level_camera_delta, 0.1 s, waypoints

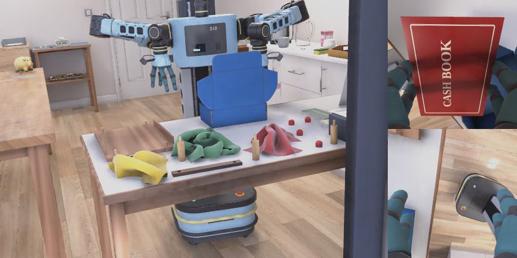R -151 350 1856, 0 100 0, -51 0 86, 112, tips 19 -66 131, 19 66 131, -19 66 131, -19 -66 131. L 247 374 1827, 1 100 1, -20 1 -98, 99, tips 19 57 131, 19 -58 132, -19 -58 131, -19 57 132. Base. Camera 491, -2 28 96, 100 7 0

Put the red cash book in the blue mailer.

R500500500500500500500t500501500i500500499m500500500r500500500 L382508447499450500486t500476502i500538500m500538500r500463500 B500500500
